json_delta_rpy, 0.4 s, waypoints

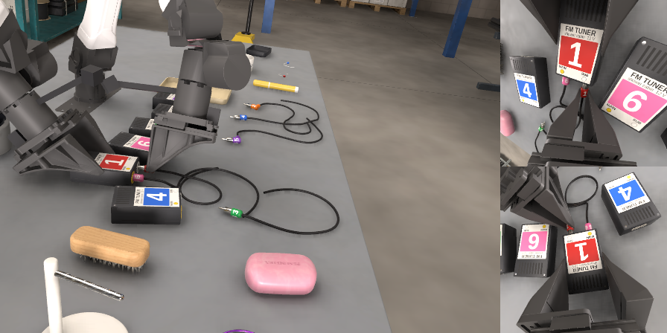R 227 -21 30, 64 7 -77, 11 -99 0, 59. L 297 8 20, -4 -40 -92, -11 91 -39, 10. Camera 513 -674 393, -7 89 -45, 98 14 12

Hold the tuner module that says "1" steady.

{"right": {"position": {"x": -4.5, "y": 3.4, "z": 0.0}, "rotation": {"roll": -0.1, "pitch": 0.0, "yaw": 1.0}, "grip": 0.66}, "left": {"position": {"x": -10.4, "y": 2.5, "z": 0.0}, "rotation": {"roll": 0.1, "pitch": 1.2, "yaw": 1.1}, "grip": 0.08}}
